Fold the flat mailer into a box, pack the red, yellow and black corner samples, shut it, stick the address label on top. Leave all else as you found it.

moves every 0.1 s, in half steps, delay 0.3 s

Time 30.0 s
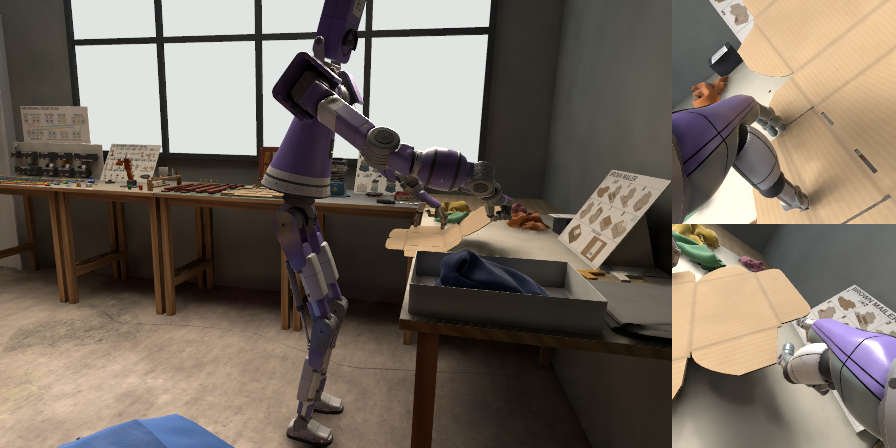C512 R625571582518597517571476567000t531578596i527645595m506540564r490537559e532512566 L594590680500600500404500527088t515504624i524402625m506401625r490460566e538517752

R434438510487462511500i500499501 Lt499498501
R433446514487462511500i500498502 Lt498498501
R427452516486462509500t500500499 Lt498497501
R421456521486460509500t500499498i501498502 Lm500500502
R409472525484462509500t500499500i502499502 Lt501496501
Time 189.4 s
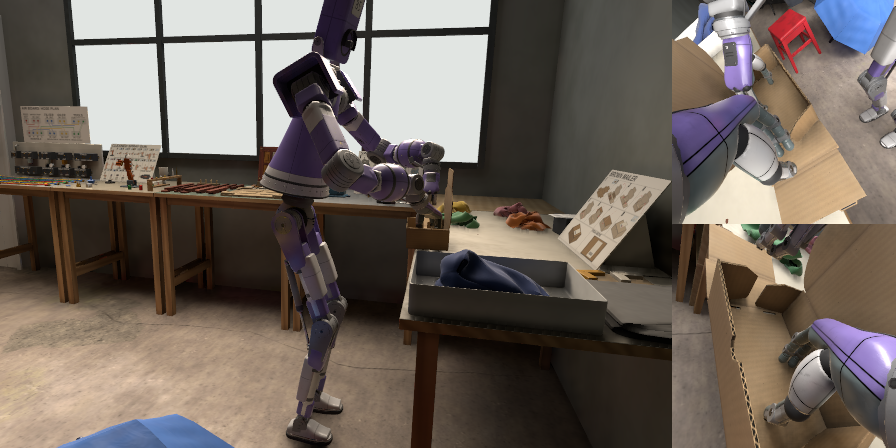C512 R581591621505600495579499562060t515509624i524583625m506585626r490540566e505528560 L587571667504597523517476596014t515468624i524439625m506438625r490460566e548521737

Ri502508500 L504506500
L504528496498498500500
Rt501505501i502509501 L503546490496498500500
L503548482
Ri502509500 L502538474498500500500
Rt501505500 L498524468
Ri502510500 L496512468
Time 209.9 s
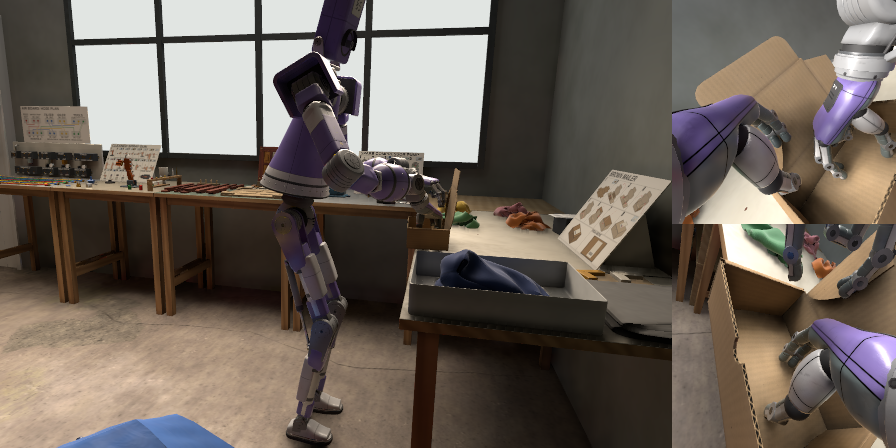C512 R581591621505600495579499561060t515510625i524584625m506585626r490540566e505529560 L589565641531591471434542562044t515482624i524424625m507423626r490460566e503547717

L493502516500512502500
L482502537500524502500
Rt500498500 L466496540508524508500
L451490525517518515500m499500499
L442488495523510521500
L441490477523504521500
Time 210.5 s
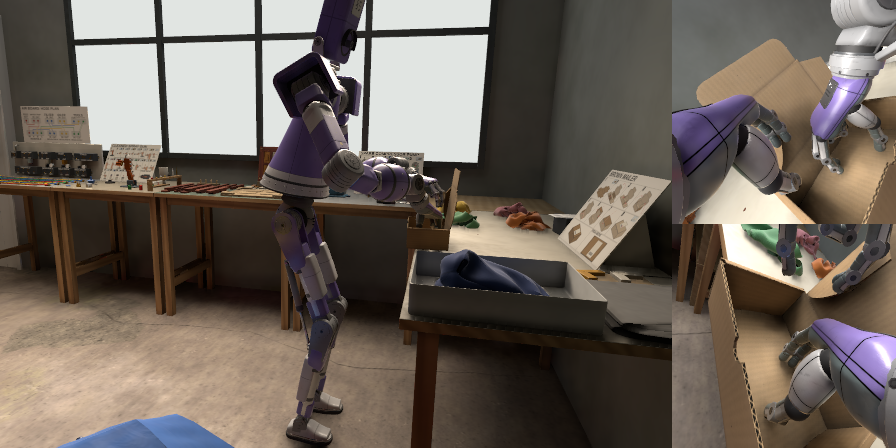C512 R581591621505600495579499562060t515510624i524584625m506585626r490540566e505529560 L586565646528591469440541568044t515482624i524424625m507422626r490460566e506543729

L461494478517502515500m500501500
L483498491
L498500498502500502500
hold
hold
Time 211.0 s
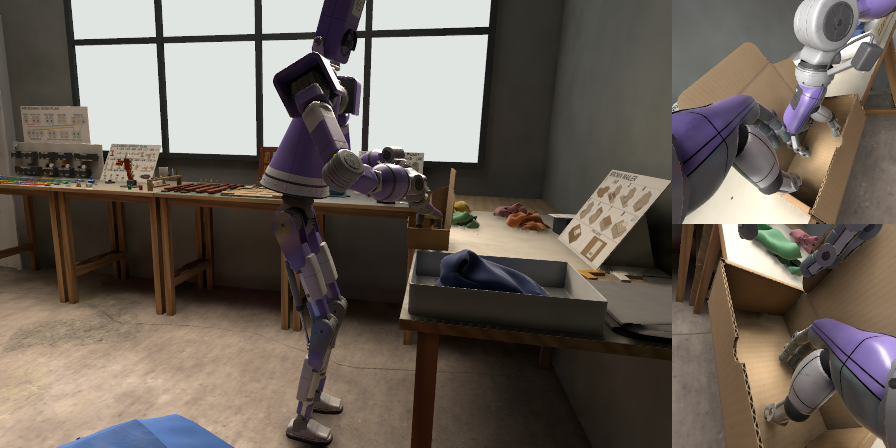C512 R581591621505600495579499562060t515510624i524584625m506585626r490540566e505529560 L573563645513598483440521577044t515482624i524424625m506423625r490460566e508544726

Rt500499501
R494524494t500501501i500499501m500498500
R494504492t500505500i500495500m500495499
R495476490t500504500m500495500
R497438488502496500500t500504500i500496500m500495500
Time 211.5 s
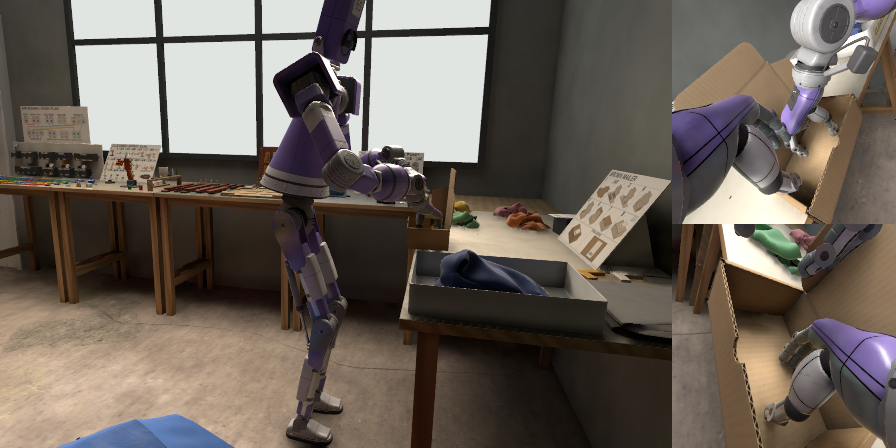C512 R581591621505600495579499562059t515510625i524584625m506584626r490540566e505529560 L572563645513598483440521577044t515482624i524424625m506424625r490460566e508544726

R497406486506492498500t500503500i500499500m500499500
R489408479514484497500t501520497i499490499m500491498r500500498
R486414473520476497500t500502500i500497500m500499500r500500499 L500504500
R487442457518470499500 L517522483506504502500
R490472436510466499500r500500501 L538544464512508505500
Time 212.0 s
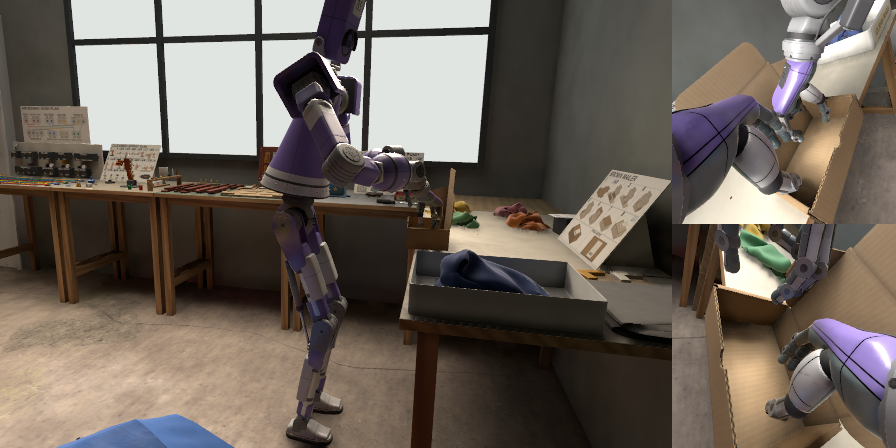C512 R580575618506600499575496566042t515520624i523578625m506576625r490540566e504521552 L573563645513598483440521577044t515482624i524424625m506424625r490460566e508544726

R491496416506466502500 L545564453518510507500
R492498404508466502500 L541572456522508507500
R494496394514474501500 L530578462522508507500
R496494392520482501500 L520580473518506505500
R502496398524492501500 L509574485512504503500
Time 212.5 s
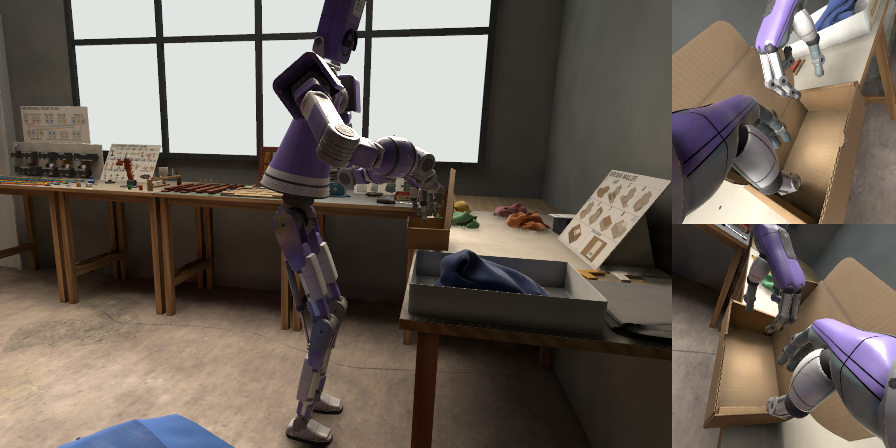C512 R577567601505599511554488584045t515517625i524577625m506577625r490540566e500508541 L581574637508600494444509582044t515482624i524424625m506424625r490460566e519545717

R511496407528502500500 L502564494
R530498428528512502500 L500548500
R547500449526518504500 L498536502
R565506474520516505500 L498526504
R572516494512510503500
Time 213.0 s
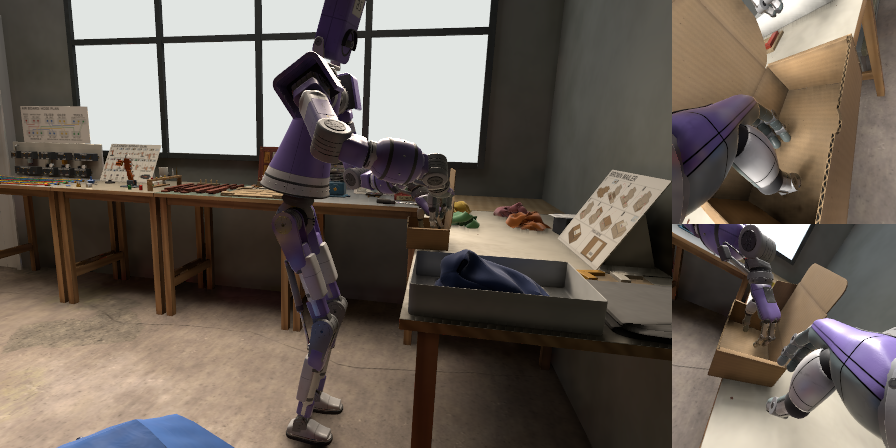C512 R579565577505595532550470581045t515517625i524577625m506577625r490540566e497508540 L584591633506600503447500585043t515482624i524425625m506424625r490460566e522545710

R561516522 Li500497501
R535512544500502500500
R492506543496508494500e467504486 L496526506502500500500i500496501
R453504525491514486500e413494459 Lt501498500i500495501
R433502520487518479500e387486451 Lt501498501
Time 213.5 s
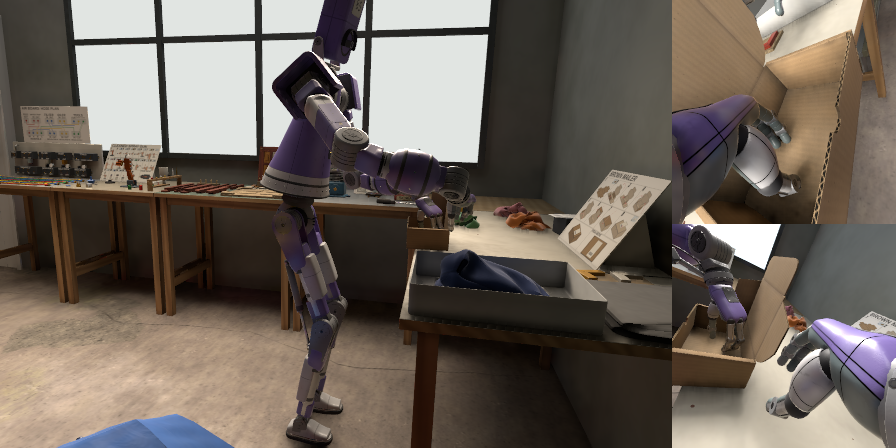C512 R593567579506591542557463573046t515517625i524577625m506577625r490540566e510514548 L584591633506600503447501585044t514484624i524426625m506424625r490460566e522545710

R438500532487520475500e395482460 Li500494501
R453496551491518481500 Lt502497501
R468492566499514488500i501500500 Li500493501
R484492561502516496500
R493496547502518500500 Lt503497500i501493501
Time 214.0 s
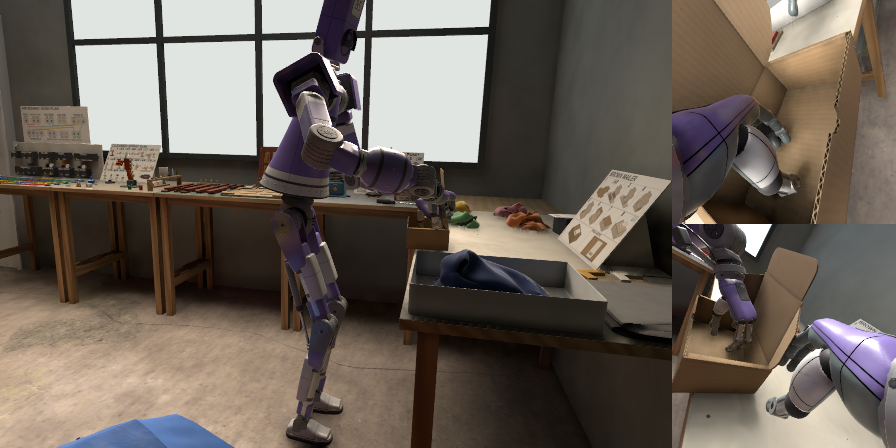C512 R581568587526592530562461568045t515517625i523576625m506577625r490540566e488511539 L584591633506600503447500585044t514483624i523426625m506424625r490460566e523545710

R498498534500520500500i502503500 Li501492501
R498494536500518498500
R500494536502516498500i501503500
R504494538502516500500e481544523 Li501491501
R506498532502516500500i499500500m501503500 Lt503497500
